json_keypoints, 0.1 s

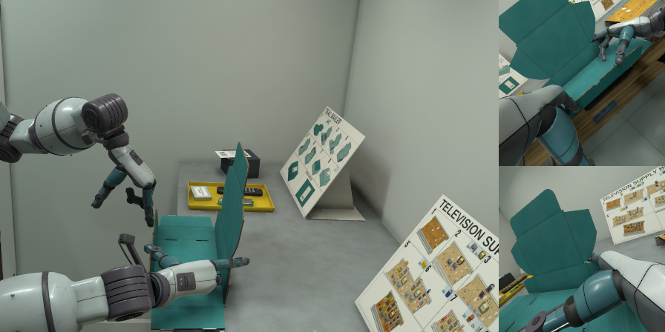R 653 -114 846, 21 83 -52, 98 -16 14, 119, tips 89 -35 126, 41 168 130, 8 63 149. L 509 122 901, -24 8 -97, -92 30 25, 85, tips 21 14 152, 22 -129 153, 8 -54 93. Base. Camera 461 -1100 1439, 27 91 -31, 96 -26 8
{"right": {"points": [627.9, -213.6, 908.6, 585.3, -102.9, 836.6, 721.1, -125.2, 856.2], "thumb": [88.9, -35.3, 125.6], "index": [41.3, 167.7, 130.3], "middle": [7.7, 62.8, 149.4]}, "left": {"points": [537.8, 112.2, 1016.8, 460.9, 137.5, 913.8, 557.6, 105.9, 887.4], "thumb": [21.1, 14.0, 151.6], "index": [22.0, -128.8, 153.0], "middle": [8.4, -54.2, 92.9]}, "base": [0.0, 0.0, 0.000]}

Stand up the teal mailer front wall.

{"right": {"points": [627.9, -209.8, 890.5, 583.3, -99.6, 819.3, 719.3, -121.0, 836.1], "thumb": [67.5, -38.7, 134.1], "index": [39.9, 166.9, 132.0], "middle": [5.8, 63.9, 152.0]}, "left": {"points": [540.3, 112.0, 1014.8, 462.9, 137.4, 912.0, 559.9, 105.7, 885.3], "thumb": [21.0, 14.1, 151.5], "index": [22.5, -133.5, 151.4], "middle": [8.4, -54.2, 92.8]}, "base": [0.1, 0.2, 0.000]}
